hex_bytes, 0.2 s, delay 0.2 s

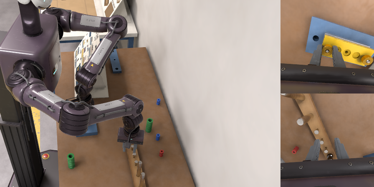R 58 1250 903, 0 100 0, -100 0 8, 34. L -169 1320 1138, 0 100 0, -41 0 91, 23. Base. Camera 1401, 6 70 71, 100 -8 0

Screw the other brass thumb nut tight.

800800800800800800B0B8007FF8007F2809D4EFFF800800800
